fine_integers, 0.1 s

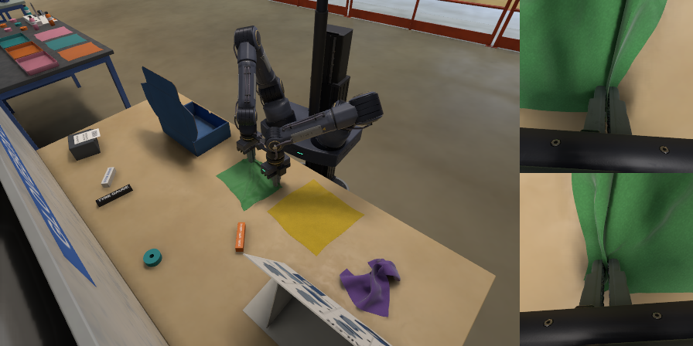R 411 -39 813, 0 0 -100, 100 -9 0, 5. L 461 136 813, 0 0 -100, -97 22 0, 2. Base. Camera 1095 649 1675, -52 -49 -70, -64 77 -6
41112,-3939,81320,-23121,-21186,8,513,46122,13613,81320,19553,-24576,-67,218,0,0,0

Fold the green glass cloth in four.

41154,-4017,80962,-23132,-21180,49,397,46122,13638,81044,19545,-24560,-91,288,2,9,0
